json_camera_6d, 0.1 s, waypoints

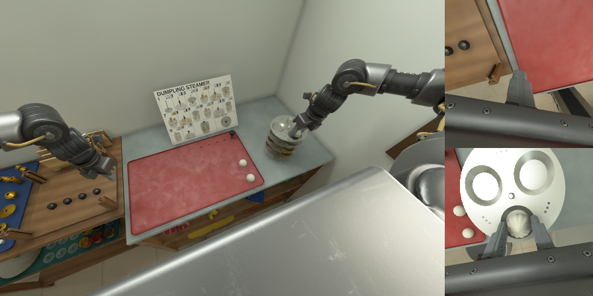R 334 -74 707, -7 42 91, 93 -30 22, 39. L -423 111 607, 0 58 81, 99 12 -8, 0. Base. Head -22 54. Camera 745, 0 -58 -81
{"right": {"position": [0.334, -0.074, 0.707], "rotation": [-0.365, -0.857, 0.365, 0.928, -0.303, 0.216], "gripper": 0.039}, "left": {"position": [-0.423, 0.111, 0.607], "rotation": [0.142, -0.804, 0.577, 0.990, 0.115, -0.082], "gripper": 0.000}, "base": [0.000, 0.000, 0.000], "head": [-0.382, 0.948]}

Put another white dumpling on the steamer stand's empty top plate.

{"right": {"position": [0.332, -0.070, 0.711], "rotation": [-0.361, -0.860, 0.361, 0.930, -0.301, 0.213], "gripper": 0.035}, "left": {"position": [-0.424, 0.112, 0.607], "rotation": [0.153, -0.805, 0.573, 0.988, 0.125, -0.089], "gripper": 0.000}, "base": [0.000, 0.000, 0.000], "head": [-0.395, 0.944]}
